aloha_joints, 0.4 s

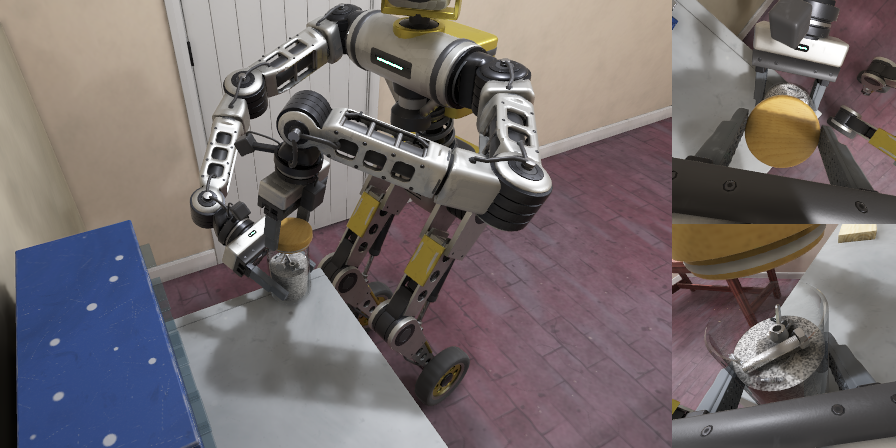R joints 77 -1 -106 45 -12 58 -102, 469 169 38, -32 87 -38, 94 34 0, 72. L joints 85 44 -71 98 92 -95 162, 475 168 154, 7 -20 -98, -95 -32 0, 71. Torso joints 347. Camera 787 701 654, -48 -62 -63, -79 61 0
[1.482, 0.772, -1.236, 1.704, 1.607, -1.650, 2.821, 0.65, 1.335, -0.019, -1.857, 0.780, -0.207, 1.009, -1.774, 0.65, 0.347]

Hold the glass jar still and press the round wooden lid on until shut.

[1.456, 0.757, -1.256, 1.726, 1.584, -1.614, 2.849, 0.56, 1.338, -0.016, -1.857, 0.787, -0.206, 1.005, -1.771, 0.56, 0.346]
